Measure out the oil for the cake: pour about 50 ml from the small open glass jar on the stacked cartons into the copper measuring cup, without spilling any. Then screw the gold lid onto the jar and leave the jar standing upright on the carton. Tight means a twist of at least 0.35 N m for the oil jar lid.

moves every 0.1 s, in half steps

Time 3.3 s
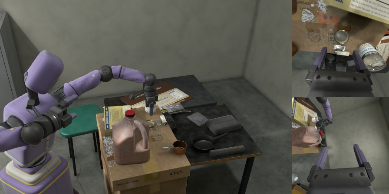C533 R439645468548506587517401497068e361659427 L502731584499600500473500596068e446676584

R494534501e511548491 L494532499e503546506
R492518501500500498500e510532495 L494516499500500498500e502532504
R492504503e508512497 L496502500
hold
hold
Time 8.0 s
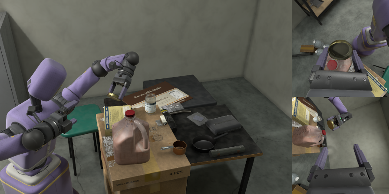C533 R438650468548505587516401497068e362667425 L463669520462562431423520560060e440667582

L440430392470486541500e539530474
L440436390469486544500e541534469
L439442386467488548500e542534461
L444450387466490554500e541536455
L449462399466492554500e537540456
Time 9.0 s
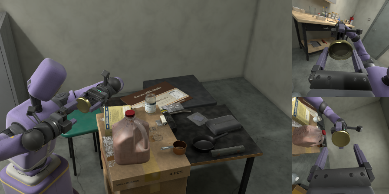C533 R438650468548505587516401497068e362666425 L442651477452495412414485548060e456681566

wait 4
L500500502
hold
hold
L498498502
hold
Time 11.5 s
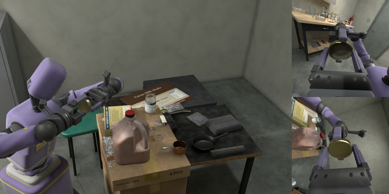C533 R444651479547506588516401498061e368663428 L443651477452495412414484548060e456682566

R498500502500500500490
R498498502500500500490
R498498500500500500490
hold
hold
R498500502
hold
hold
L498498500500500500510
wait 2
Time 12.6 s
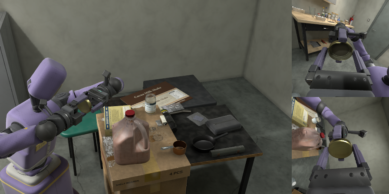C533 R444651479547506588516401498061e368663428 L443651477452495412414484548068e456682566

hold
R496498500 L498500502
R493498495 L501500510
R489496487 L508502519500496498500
R484494480499502508500 L522510536502488498500
R479494472498502518500 L536516554506478499500
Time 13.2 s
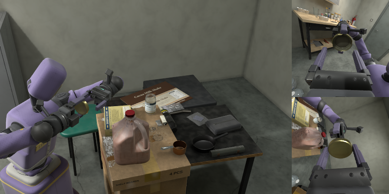C533 R442650475548509587521402498061e366663427 L447653483458496409411484542068e455683571

R477492472497504532500 L550526573508464499500
R475494475497508547500 L559538584510454497500
R475498477496512555500 L560546594512452497500
R475502477496514557500 L559550602512452497500
R476504479498516555500 L556554605510456497500
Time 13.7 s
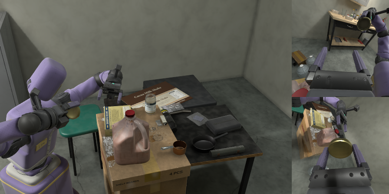C533 R435650468546533582563422496061e362657432 L463665509500505400401485499068e438690595

R478508480497518551500 L552556605510458497500
R478512482497518545500 L546558606510460497500
R478514482497518543500 L542560608510464499500
R478518482494520541500 L538560609510464499500
R478520484494522537500e499494508 L534562609508464497500
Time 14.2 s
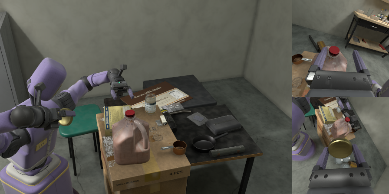C533 R430653463542553573586451486061e360652437 L474680536533511406407487466068e417702606

R478522484496522535500 L532564609508466497500
R478524482496522535500e500502498 L530564611510466499500
R478526484496522535500e500500498 L526564612510466499500
R478526484495524533500e496496504 L524564612508468499500
R478528484493526531500e496500502 L522564614508468499500
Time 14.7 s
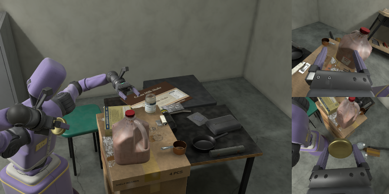C533 R425660459537569562592481467061e357651438 L482698568561516422422491438068e401711607

R478530482493526531500e496502500 L522566614510466497500
R478530482493526529500e494496505 L522566614510466497500
R478528482491528529500e494498503 L520564614508466499500
R478528482491530529500e496500498 L520564614508466499500
R478528480491532527500e494496505 L520562612508470499500
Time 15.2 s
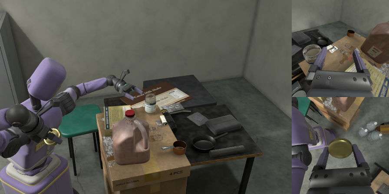C533 R419669453529584545580505440061e354652438 L488718603583520448448498415068e397717605

R478524480491532525500e497496506 L519556605506478499500
R480518484490530523500e500500502 L520550592504486500500
R485512488494522517500e504498500 L515534567504492500500
R489506491495514511500e504496502 L510518541
L504506520
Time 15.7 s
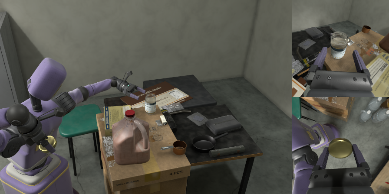C533 R416673450523591534564512424061e353651439 L492729621587520456455500411068e409717604

L501500506
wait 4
L498496498
hold
hold
L507504493
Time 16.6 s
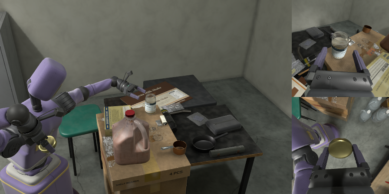C533 R416673450523591534564512424061e353651439 L492729622588521457455500410068e409717604

L519514488
L532522480
L542528475498498498500
L544526475
L540520478500500500500
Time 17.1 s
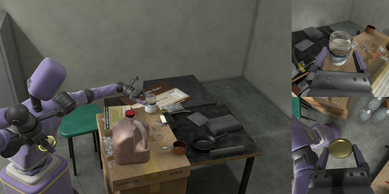C533 R416673450523591534564512424061e353651439 L502736616588520457456500410068e417720601

L527512485
L515504492
hold
hold
L496498498
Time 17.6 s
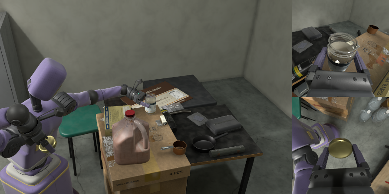C533 R416673450523591534564512424061e353651439 L507738614588520457456500410068e422720600

L498498498500500500460
L498498498500500500460
L496496498500500500460
L496498498500500500490
L498498498500500500490
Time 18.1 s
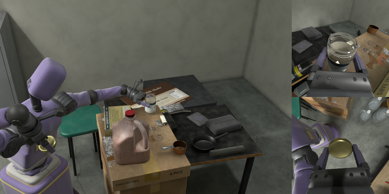C533 R416673450523591534564512424061e353651439 L507738614588520457456500410063e422720600

L498498498500500500490
hold
hold
hold
hold
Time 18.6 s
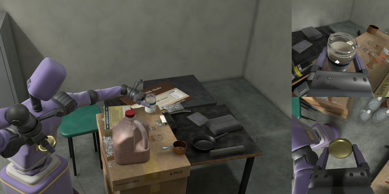C533 R416673450523591534564512424061e353651439 L507738614588520457456500410063e422720600

hold
hold
hold
hold
hold
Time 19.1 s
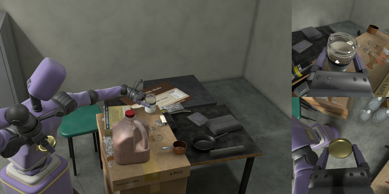C533 R416673450523591534564512424061e353651439 L507738614588520457456500410063e422720600

hold
hold
hold
L498490496
L501482492500502500500
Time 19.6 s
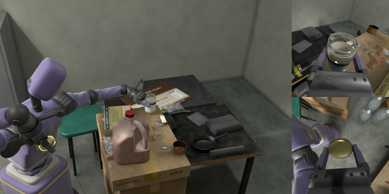C533 R416673450523591534564512424061e353651439 L507737614588521456456500410063e422720600

R496500498 L506468481500504498500
L511460469500506498500
L519456454502510500500
L528456443502512500500
L533466432506512497500
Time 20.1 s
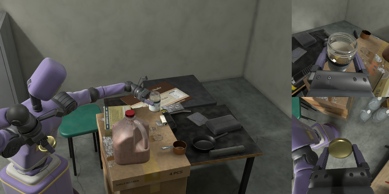C533 R416673450523591534564512424061e352651439 L514727602584521450448501414063e423716601

L534478428511512495500
L534486428517512492500
L535494430523510491500e531482491
L537502432531510489500e533480486
L537504432535510486500
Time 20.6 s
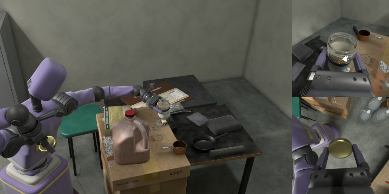C533 R416673450523591534564512424061e352651439 L525727582580526446441524423063e431713598

L537506434535508486500
L537510434534508484500
L537510434534508482500
L539510431534510482500
L541510431532510482500
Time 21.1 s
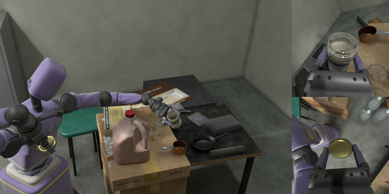C533 R416673450523591534564512424061e352651439 L538730564580531449441555441063e441714589

L539508433532508482500
L537506436534506482500
L535504438532506482500
L528502447528504483500
L522498457523502485500
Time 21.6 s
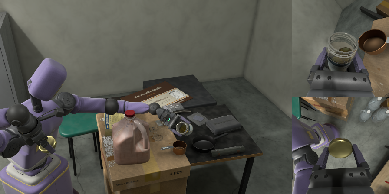C533 R416673450523591534564512424061e352651439 L548733548583533454449578463063e452716573

L513496470517502490500
L506496481511500495500
L499496490
hold
hold
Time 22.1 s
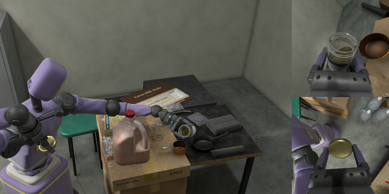C533 R416673450523591534564512424061e352651439 L551733544583533456451581469063e454715568

hold
hold
hold
L492496499
L490496499
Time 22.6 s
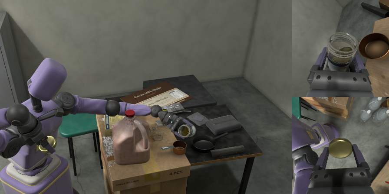C533 R416673450523591534564512424061e352651439 L550733544583533456451581469063e454715569

hold
hold
L494496499500500498500
hold
hold
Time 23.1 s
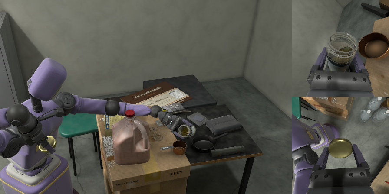C533 R416673450523591534564512424061e352651439 L550733545584533456452582469063e454715569

hold
hold
hold
hold
hold
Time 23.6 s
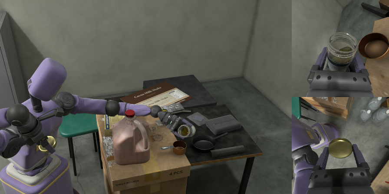C533 R416673450523591534564512424061e352651439 L550733544584533456452582469063e454715569

hold
L494496501508500495500
L494498501515500490500
L492498501517500490500
L492496501517500490500
